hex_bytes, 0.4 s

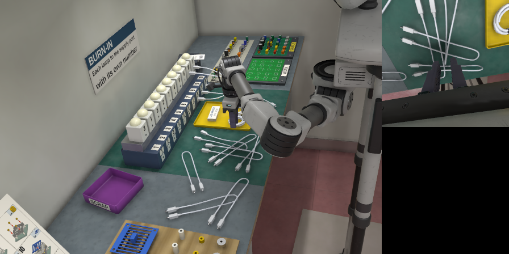R 52 806 1202, -2 100 1, 32 0 95, 20. Base. Camera 926, -7 56 83, 99 13 0

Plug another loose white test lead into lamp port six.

A8E9308FA7F48A19B6D1F800800800
